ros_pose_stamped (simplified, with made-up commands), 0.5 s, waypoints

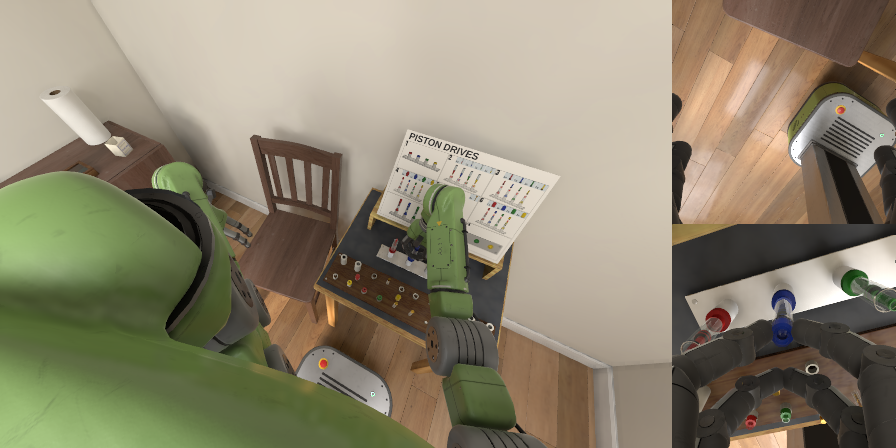R 532 -21 121, 0 0 -100, -25 -97 0, 9, tips 18 -13 146, 18 12 146, -18 4 145, -18 -6 145. L 259 504 185, 0 0 -100, 51 -86 0, 126, tips 18 74 147, 18 -74 147, -18 -74 147, -18 74 147. Base. Camera 95 34 827, 49 26 -84, 47 -88 0
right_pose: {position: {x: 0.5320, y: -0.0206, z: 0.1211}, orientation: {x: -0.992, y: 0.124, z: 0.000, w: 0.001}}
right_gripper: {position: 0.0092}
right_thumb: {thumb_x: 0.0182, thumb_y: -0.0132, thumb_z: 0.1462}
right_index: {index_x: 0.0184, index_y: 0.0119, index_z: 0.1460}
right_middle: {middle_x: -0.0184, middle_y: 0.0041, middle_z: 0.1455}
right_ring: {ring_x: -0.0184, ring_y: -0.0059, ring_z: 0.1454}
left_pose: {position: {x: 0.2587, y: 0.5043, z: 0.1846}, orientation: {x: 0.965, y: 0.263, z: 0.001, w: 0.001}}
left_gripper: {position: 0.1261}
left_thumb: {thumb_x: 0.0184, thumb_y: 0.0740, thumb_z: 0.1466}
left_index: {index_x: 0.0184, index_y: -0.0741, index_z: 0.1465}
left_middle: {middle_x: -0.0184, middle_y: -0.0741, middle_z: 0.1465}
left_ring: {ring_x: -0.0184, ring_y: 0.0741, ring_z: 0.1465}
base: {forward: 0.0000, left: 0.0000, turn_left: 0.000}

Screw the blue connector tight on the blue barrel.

right_pose: {position: {x: 0.5471, y: -0.0075, z: 0.1205}, orientation: {x: -0.752, y: 0.659, z: 0.001, w: 0.000}}
right_gripper: {position: 0.0000}
right_thumb: {thumb_x: 0.0183, thumb_y: 0.0039, thumb_z: 0.1378}
right_index: {index_x: 0.0184, index_y: -0.0130, index_z: 0.1326}
right_middle: {middle_x: -0.0184, middle_y: -0.0193, middle_z: 0.1315}
right_ring: {ring_x: -0.0184, ring_y: 0.0173, ring_z: 0.1316}
left_pose: {position: {x: 0.2587, y: 0.5040, z: 0.1847}, orientation: {x: 0.966, y: 0.258, z: 0.000, w: -0.001}}
base: {forward: -0.0002, left: 0.0000, turn_left: 0.000}
